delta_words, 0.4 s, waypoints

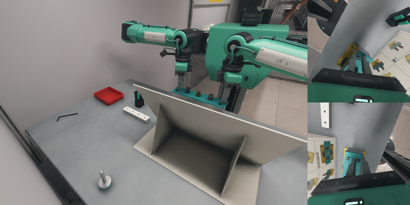R 120 322 631, 0 100 1, 27 -1 96, 19. L 276 322 510, 0 100 0, -18 0 -98, 19. Base. Camera 474, -1 55 83, 100 2 0

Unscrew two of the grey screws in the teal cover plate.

R up 1 cw 7 close 19 L right 0 cw 7 close 19 B500500500
